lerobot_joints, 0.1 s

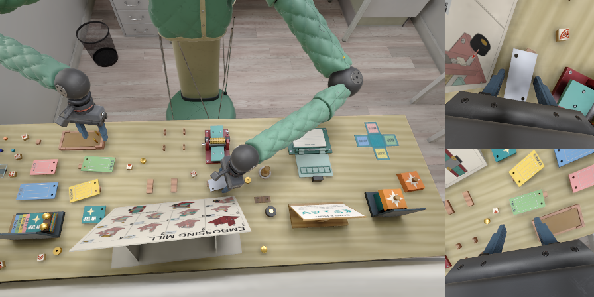R joints 69 72 -80 134 -119 82 71, 605 -342 953, 30 -6 -95, -14 -99 2, 59. L joints 56 41 -70 104 -109 75 -20, 749 103 819, 7 -31 -95, -98 -22 0, 60. Torso joints 699. Base. Camera 1026 57 1722, -42 5 -91, 5 100 4
{"right_j1.pos": 69.4, "right_j2.pos": 72.3, "right_j3.pos": -79.6, "right_j4.pos": 133.6, "right_j5.pos": -118.6, "right_j6.pos": 82.1, "right_j7.pos": 70.7, "right_grip.pos": 54, "left_j1.pos": 55.9, "left_j2.pos": 41.3, "left_j3.pos": -69.9, "left_j4.pos": 104.2, "left_j5.pos": -109.2, "left_j6.pos": 74.7, "left_j7.pos": -20.4, "left_grip.pos": 55, "t1.pos": 698.7, "forward.pos": 0.0, "left.pos": 0.0, "turn_left.pos": 0.0}

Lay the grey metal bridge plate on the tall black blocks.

{"right_j1.pos": 69.4, "right_j2.pos": 72.3, "right_j3.pos": -79.6, "right_j4.pos": 133.6, "right_j5.pos": -118.6, "right_j6.pos": 82.1, "right_j7.pos": 70.7, "right_grip.pos": 54, "left_j1.pos": 55.7, "left_j2.pos": 41.4, "left_j3.pos": -69.8, "left_j4.pos": 104.2, "left_j5.pos": -109.0, "left_j6.pos": 74.3, "left_j7.pos": -20.6, "left_grip.pos": 31, "t1.pos": 698.6, "forward.pos": 0.0, "left.pos": 0.0, "turn_left.pos": 0.0}
